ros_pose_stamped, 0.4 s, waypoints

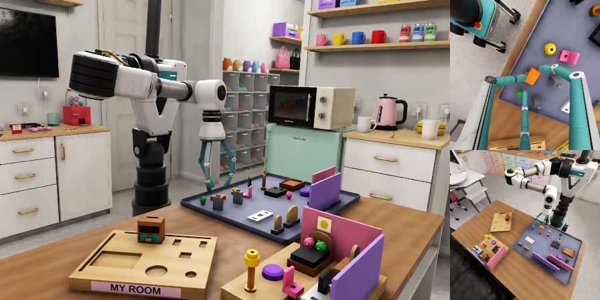R 411 -68 50, 6 0 -100, 100 -1 6, 45, tips 0 -1 198, 37 21 200, -37 21 200. Base. Camera 1124 -841 374, -64 74 -20, 75 66 3
pose: {position: {x: 0.4113, y: -0.0683, z: 0.0495}, orientation: {x: 0.710, y: 0.703, z: 0.020, w: 0.021}}
gripper: {position: 0.0447}
thumb: {thumb_x: 0.0000, thumb_y: -0.0015, thumb_z: 0.1979}
index: {index_x: 0.0367, index_y: 0.0213, index_z: 0.1996}
middle: {middle_x: -0.0369, middle_y: 0.0210, middle_z: 0.1995}
base: {forward: 0.0000, left: 0.0000, turn_left: 0.000}

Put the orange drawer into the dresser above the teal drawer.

pose: {position: {x: 0.4113, y: -0.0683, z: 0.0415}, orientation: {x: 0.710, y: 0.703, z: 0.021, w: 0.021}}
gripper: {position: 0.0448}
thumb: {thumb_x: 0.0000, thumb_y: -0.0011, thumb_z: 0.1973}
index: {index_x: 0.0368, index_y: 0.0207, index_z: 0.1993}
middle: {middle_x: -0.0370, middle_y: 0.0209, middle_z: 0.1994}
base: {forward: 0.0001, left: 0.0005, turn_left: 0.000}
